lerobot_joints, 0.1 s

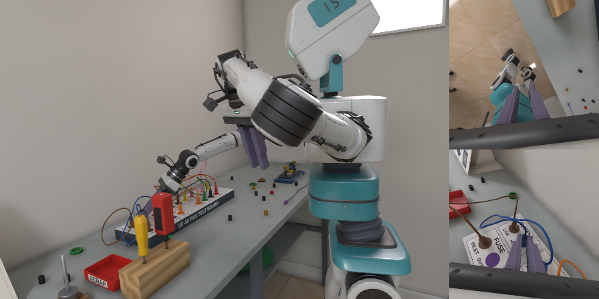R joints 83 6 -101 52 77 -33 20, 722 47 919, 58 41 -71, 58 -82 0, 11. L joints 127 68 -91 126 137 -99 121, 255 215 1149, -17 -24 -95, 81 -59 0, 24. Torso joints 391. Base. Camera 115 989 1324, 28 -94 -17, -96 -28 -6
{"right_j1.pos": 82.6, "right_j2.pos": 6.1, "right_j3.pos": -100.9, "right_j4.pos": 51.9, "right_j5.pos": 76.8, "right_j6.pos": -32.7, "right_j7.pos": 20.3, "right_grip.pos": 9, "left_j1.pos": 126.7, "left_j2.pos": 68.1, "left_j3.pos": -91.2, "left_j4.pos": 126.3, "left_j5.pos": 137.1, "left_j6.pos": -99.1, "left_j7.pos": 120.7, "left_grip.pos": 19, "t1.pos": 391.1, "forward.pos": 0.0, "left.pos": 0.0, "turn_left.pos": 0.0}

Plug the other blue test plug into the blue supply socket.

{"right_j1.pos": 81.0, "right_j2.pos": 4.4, "right_j3.pos": -100.4, "right_j4.pos": 48.2, "right_j5.pos": 78.8, "right_j6.pos": -33.4, "right_j7.pos": 16.9, "right_grip.pos": 0, "left_j1.pos": 126.5, "left_j2.pos": 68.0, "left_j3.pos": -91.3, "left_j4.pos": 125.8, "left_j5.pos": 136.9, "left_j6.pos": -99.2, "left_j7.pos": 120.4, "left_grip.pos": 19, "t1.pos": 390.7, "forward.pos": 0.0, "left.pos": 0.0, "turn_left.pos": 0.0}
